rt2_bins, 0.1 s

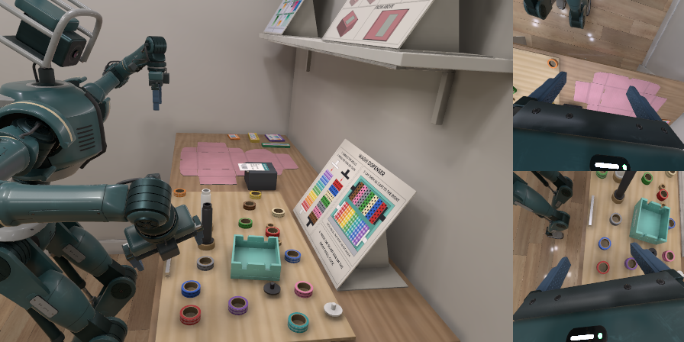R 373 -462 163, 9 60 -80, 92 25 30, 110. L 288 331 294, 0 0 -100, 0 100 0, 110. Base. Camera 414 -1104 581, 17 92 -36, 99 -16 7

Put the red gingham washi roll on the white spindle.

0 132 130 124 132 134 123 0 128 128 128 128 128 128 0 128 128 128
